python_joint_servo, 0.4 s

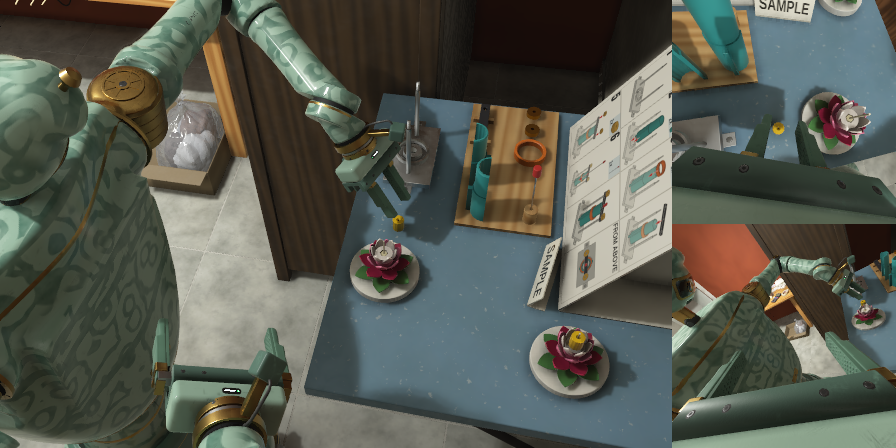R joints 62 25 -20 112 -90 115 -45, 344 -78 1223, -48 82 -31, 85 35 -40, 110. L joints 89 93 -104 127 -132 46 16, 430 382 925, 54 -17 -82, -31 -95 0, 34. Torso joints 322. Camera 629 -407 1946, -22 56 -80, 96 29 -7
right.servo_j([1.080, 0.444, -0.343, 1.946, -1.579, 2.006, -0.789])
right.gripper.move(0.110)
left.servo_j([1.551, 1.615, -1.813, 2.209, -2.310, 0.804, 0.283])
left.gripper.move(0.034)
torso.move(0.322)

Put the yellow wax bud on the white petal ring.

left.servo_j([1.523, 1.599, -1.834, 2.190, -2.357, 0.761, 0.338])
